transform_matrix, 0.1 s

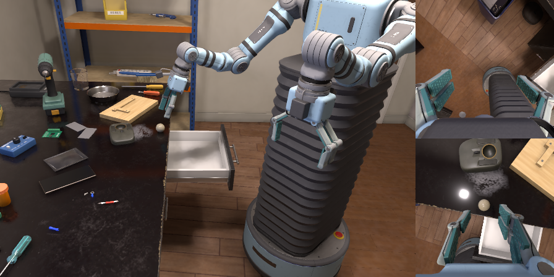R 502 -387 842, 31 -14 -94, -45 -89 -1, 58. L 553 212 983, 0 0 -100, 0 -100 0, 120. Camera 1112 505 1355, -59 -63 -51, -75 66 5
right matrix: 0.836 -0.454 0.310 0.502 -0.430 -0.891 -0.145 -0.387 0.342 -0.012 -0.940 0.842; gripper: 0.058
left matrix: 1.000 0.000 0.001 0.553 0.000 -1.000 0.001 0.212 0.001 -0.001 -1.000 0.983; gripper: 0.120

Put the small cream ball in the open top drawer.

right matrix: 0.841 -0.448 0.305 0.505 -0.422 -0.894 -0.150 -0.387 0.340 -0.002 -0.941 0.839
left matrix: 1.000 -0.001 0.000 0.552 -0.001 -1.000 0.000 0.212 0.000 0.000 -1.000 0.983
